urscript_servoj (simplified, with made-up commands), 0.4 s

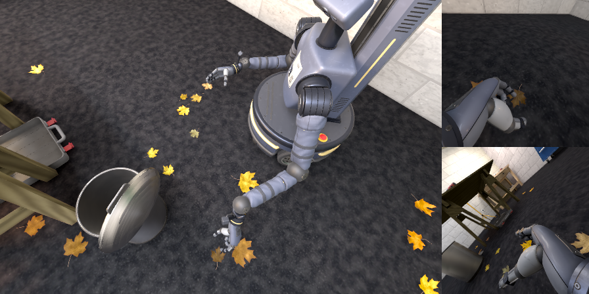R joints -9 30 -10 107 92 -24 20, 492 -144 195, 24 96 -15, 97 -25 -5, 96, tips 15 -12 123, 21 106 124, 4 106 125, -13 107 122, -28 104 102. L joints -11 24 42 89 -6 -63 112, 332 710 76, 61 27 -75, 58 -79 19, 34, tips 15 -13 125, 15 -80 125, 6 -44 74, -10 -40 66, -21 -39 59. Torso joints 13. Camera 350 771 1079, 4 -47 -88, -99 -16 3
right: servoj([-0.1638, 0.5206, -0.1694, 1.8711, 1.6089, -0.4161, 0.3564])
right: rq_move(0)
right: set_thumb([0.015, -0.012, 0.123])
right: set_index([0.021, 0.106, 0.124])
right: set_middle([0.004, 0.106, 0.125])
right: set_ring([-0.013, 0.107, 0.122])
right: set_little([-0.028, 0.104, 0.102])
left: servoj([-0.1936, 0.4142, 0.7248, 1.5528, -0.0993, -1.0997, 1.9537])
left: rq_move(165)
left: set_thumb([0.015, -0.013, 0.125])
left: set_index([0.015, -0.080, 0.125])
left: set_middle([0.006, -0.044, 0.074])
left: set_ring([-0.010, -0.040, 0.066])
left: set_little([-0.021, -0.039, 0.059])
set_torso([0.013])

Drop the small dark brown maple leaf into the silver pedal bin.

right: servoj([-0.1640, 0.5193, -0.1689, 1.8695, 1.6115, -0.4167, 0.3524])
left: servoj([-0.1706, 0.3342, 0.7072, 1.5322, -0.4126, -1.1192, 2.1976])
left: rq_move(166)
left: set_index([0.014, -0.081, 0.125])
